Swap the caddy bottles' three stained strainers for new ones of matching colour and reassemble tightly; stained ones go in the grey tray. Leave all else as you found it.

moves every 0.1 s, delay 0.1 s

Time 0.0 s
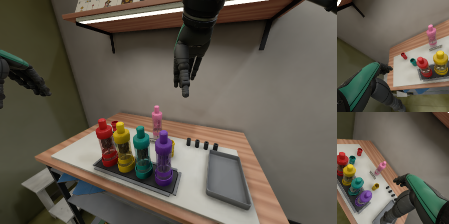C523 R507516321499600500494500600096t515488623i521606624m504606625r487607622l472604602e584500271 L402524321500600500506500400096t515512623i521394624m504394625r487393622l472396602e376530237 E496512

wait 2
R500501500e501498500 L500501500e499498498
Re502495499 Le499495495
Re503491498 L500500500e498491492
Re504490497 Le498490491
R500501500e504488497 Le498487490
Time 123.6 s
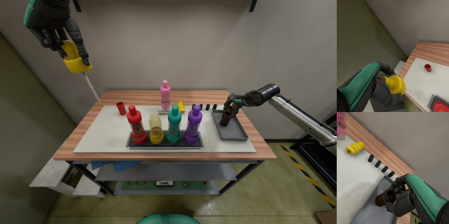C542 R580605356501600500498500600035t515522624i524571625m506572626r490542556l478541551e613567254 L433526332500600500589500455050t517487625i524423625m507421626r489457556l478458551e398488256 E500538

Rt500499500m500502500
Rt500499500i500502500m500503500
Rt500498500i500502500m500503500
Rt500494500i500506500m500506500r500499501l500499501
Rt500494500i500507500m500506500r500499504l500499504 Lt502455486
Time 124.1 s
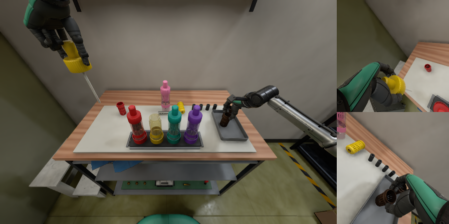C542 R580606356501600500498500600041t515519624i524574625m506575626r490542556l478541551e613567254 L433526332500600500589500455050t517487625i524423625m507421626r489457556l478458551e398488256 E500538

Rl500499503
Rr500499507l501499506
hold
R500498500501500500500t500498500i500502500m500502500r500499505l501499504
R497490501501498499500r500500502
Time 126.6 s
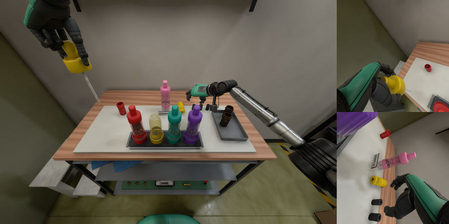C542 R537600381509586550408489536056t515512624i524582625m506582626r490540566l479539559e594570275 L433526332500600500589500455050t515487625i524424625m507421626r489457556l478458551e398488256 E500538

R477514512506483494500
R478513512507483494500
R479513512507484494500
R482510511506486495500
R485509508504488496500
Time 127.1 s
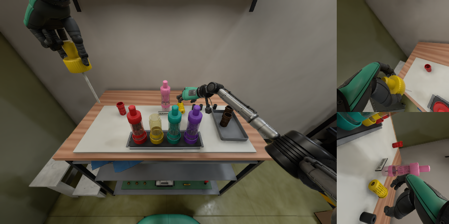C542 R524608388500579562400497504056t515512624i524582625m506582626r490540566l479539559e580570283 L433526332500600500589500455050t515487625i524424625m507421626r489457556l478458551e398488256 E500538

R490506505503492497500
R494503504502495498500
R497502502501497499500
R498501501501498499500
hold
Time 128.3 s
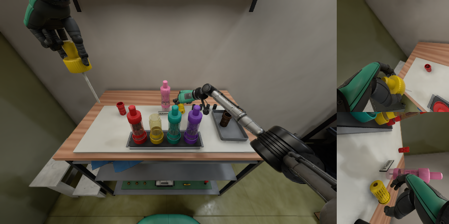C542 R520615391495577564400500492054t515512624i524582625m506581626r490540566l479539559e572570286 L433526332500600500589500455050t515487625i524424625m507421626r489457556l478458551e398488256 E500538

R500516500
R500512499
R500506499
hold
hold
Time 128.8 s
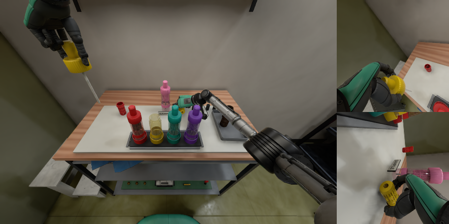C542 R520622391494577564400499492054t515512624i524581625m506581626r490540566l479539559e569572286 L433526332500600500589500455050t515487625i524424625m507421626r489457556l478458551e398488256 E500538

Rt500505500i500495500m500495500
R500500500
Rt500505500i500495500m500495500
Rt500504500i500495500m500495500
Rt500504500i500495500m500495500
Rt500504500i500495500m500494500
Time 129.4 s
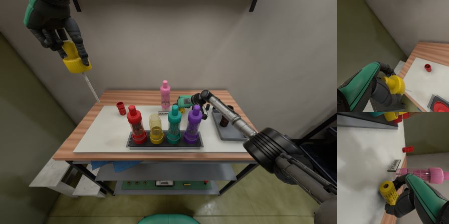C542 R520622391494577564400499492042t515518624i524575625m506575626r490540566l479539559e568572286 L433526332500600500589500455050t515487625i524424625m507421626r489457556l478458551e398488256 E500538

Rt499500500i500495500m500494500
Ri499500500m500499499
Rt500507499i499498500m500497499r500500499
Rt502516497i499496499m500495498r500500497l500500498
Rt502520496i499492498m500492497l501500497
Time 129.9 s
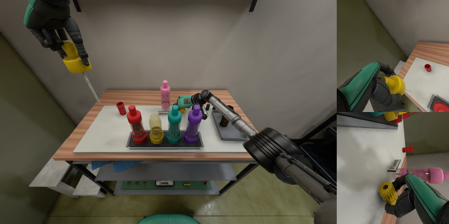C542 R520622391494577564400499492038t515518624i523571625m506571625r490540566l479539559e568572286 L433526332500600500589500455050t515487625i524424625m507421626r489457556l478458551e398488256 E500538

Rt502517496r500500497
Rt501517496i499490498m500490497r500500497l501501497
Rr500500497
Rr500500497l500500498
Ri499491498r500501497l500500498
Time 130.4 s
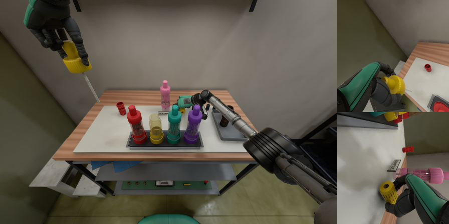C542 R520622391494577564400499492035t516520624i523570625m506571625r490540561l479540555e568572286 L433526332500600500589500455050t515487625i524424625m507421626r489457556l478458551e398488256 E500538

hold
Rt501518496r500501497l500501498
R501498499
R504491495500503500500
R509485489500506500500r500501499l500501499e529502490
R516488479500511500500e542506480
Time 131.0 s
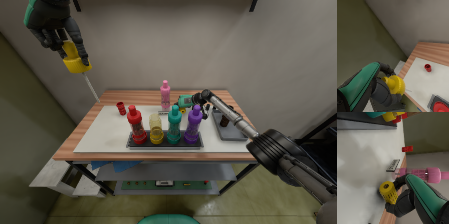C542 R521620390496577564400500495035t516520624i523570625m506571625r490541557l478541552e571572285 L433527332500600500589500455050t515487625i524424625m507421626r489457556l478458551e399488256 E500538

R522495470500516500500
R525501465500518500500t500518496r499501499
R525500465500518501500
R524501465499519501500
R524501466499519501500
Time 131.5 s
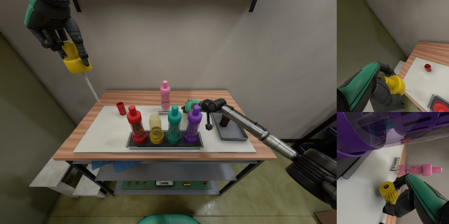C542 R534618374516576563403500524035t515520624i523570625m506571625r490542556l478541551e593576271 L433527333500600500589500455050t515487625i524424625m507421626r489457556l478458551e398488256 E500538

R523500469500518501500
R521500473500516500500
R516503480500512500500
R511506487499508500500
R506509493499505500500
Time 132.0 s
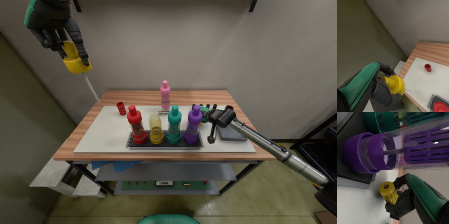C542 R546620360532577556414499550035t515520624i523570625m506571625r489542556l478541551e603580256 L433527333500600500589500455050t515487625i524424625m507421626r489457556l478458551e398488256 E500538

R502510497t501514498i500494499m500493499
R500507499t500505500i500498500m500498500
Rt500499500i500501500m500501500
Rt500499500
Rt500498500i500502500m500502500
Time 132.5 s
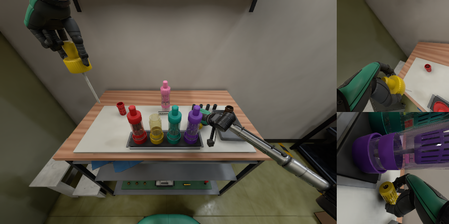C542 R547622359533577555415500552038t515519624i524571626m506572626r489542556l478541551e603581255 L433527333500600500589500455050t515487625i524424625m507421626r489457556l478458551e398488256 E500538

Rt500498500i500502500m500502500
Rt500495500i500507500m500507500r500499501l500499501
Rt500495500i500508500m500507500r501497503l500499504
Rt500497500i500506500r500498506l500499503
Rr500499505l501499506
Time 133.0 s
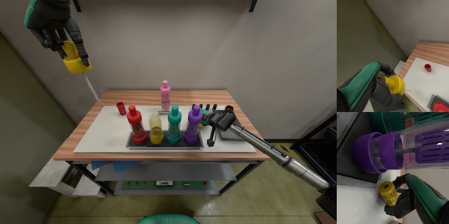C542 R547623359533577555415500552051t515513624i524580625m506580626r490540559l478540554e603581255 L433527333500600500589500455050t515487625i524424625m507421626r489457556l478458551e398488256 E500538

hold
R501499501496500503500r500500502l501499504
R501498502491500506500r500500502
R502498503487500508500r500500502
R502498503484500509500r500500502l500500501
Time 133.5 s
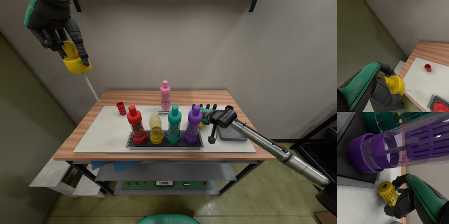C542 R547622359529583548415500552052t515513624i524580625m506580626r490540564l479539559e603579256 L433527333500600500589500455050t515487625i524424625m507421626r489457556l478458551e398488256 E500538

R502497503483500510500r500500502
R502497503483500510500
R502498503483500510500
R502498504483500510500
R503498504484500511500
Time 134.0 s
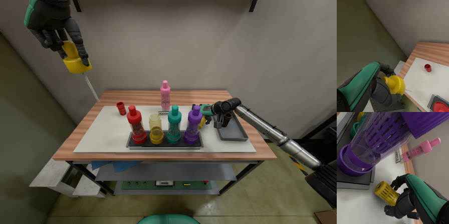C542 R547622360513597520415500552052t515513624i524580625m506580626r490540566l478539560e600576264 L433527333500600500589500455050t515487625i524424625m507421626r489457556l478458551e398488256 E500538

R502498504484500511500
R502499503483500510500
R502499504483500510500
R503499504484500510500
R502499503485500509500
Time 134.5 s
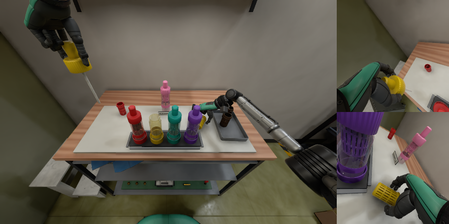C542 R547622361494599490415500552052t515513624i524580625m506580626r490540566l478539560e593573273 L433527333500600500589500455050t515487625i524424625m507421626r489457556l478458551e398488256 E500538

R501499502488500507500
R501500502491500506500
R501500501494500504500
R501500500496500502500
hold
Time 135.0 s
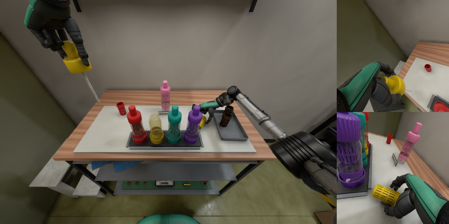C542 R547621361483595473415499552052t515513624i524580625m506580626r490540566l478539560e584570281 L433527333500600500589500455050t515487625i524424625m507421626r489457556l478458551e398488256 E500538

R501500501499500500500
R501500501499500500500
R500500500
hold
hold
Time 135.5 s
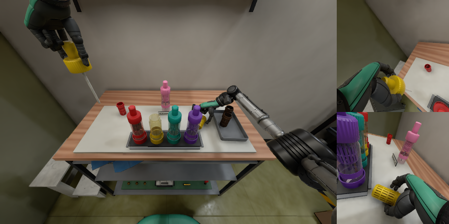C542 R548621361482594471415500552052t515513624i524580625m506580626r490540566l478539560e583568283 L433527333500600500589500455050t515487625i524424625m507421626r489457556l478458551e398488256 E500538

R500501498500501500500t500501500m500499500
R500502497t501505500i500497500m500497499l501500499
R500502497500501500500t500502500i500498500l501500500
Rt500505500i500495500m500495500
Rt500504500i500495500m500496500
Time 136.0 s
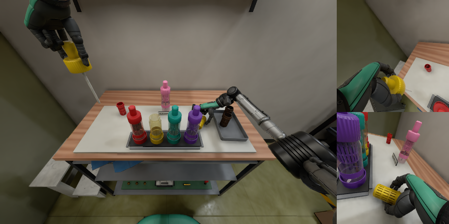C542 R548622360482594471415500553047t515516624i524578626m506578625r490540566l479539559e584570281 L433527333500600500589500455050t515487625i524424625m507421626r489457556l478458551e398488256 E500538

Rt500504500i500495500m500496500
Rt500504500i500495500m500495500
Rt500504500i500494500m500495500
Rt500501500i500499500m500500501
Rt500507499i499497499m500498499r500501499l500500499
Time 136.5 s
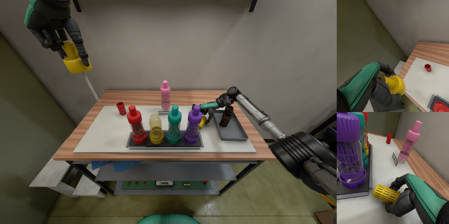C542 R548622360482594471415500553038t515519625i524572626m506572626r490540566l479539560e584570281 L433527333500600500589500455050t515487625i524424625m507421626r489457556l478458551e398488256 E500538

Rt501515497i499495498m500495498r500500497l500500497
Rt501519496i499492498m500492497
Rt502517496i499492498r500500497
Rt502518496i499490498m500492497r500500497l501501497
hold
Rm499492498r500500497
